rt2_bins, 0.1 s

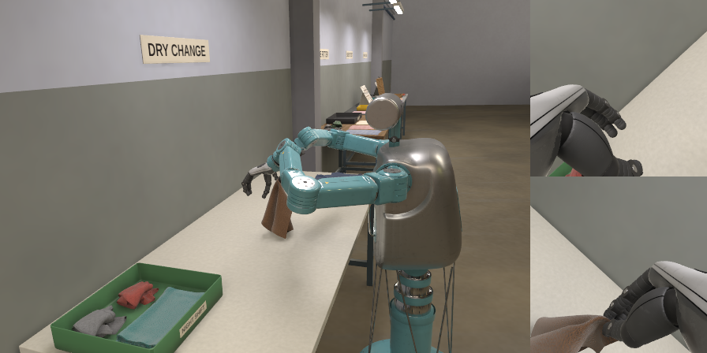R 574 -76 1065, 17 0 -99, 99 -1 17, 0, tips 14 36 125, 22 51 126, 6 51 126. L 576 168 1068, 18 0 -98, -98 1 -18, 44, tips 15 -17 124, 21 -76 125, 4 -76 126. Base. Camera 9 1553 1539, 34 -90 -26, -94 -34 -5

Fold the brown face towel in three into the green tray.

0 128 120 120 128 130 128 255 128 128 128 128 128 128 128 128 128 126 124 122 128 128 128 139 128 128 128 128 128 128 128 128 128 128 128 128
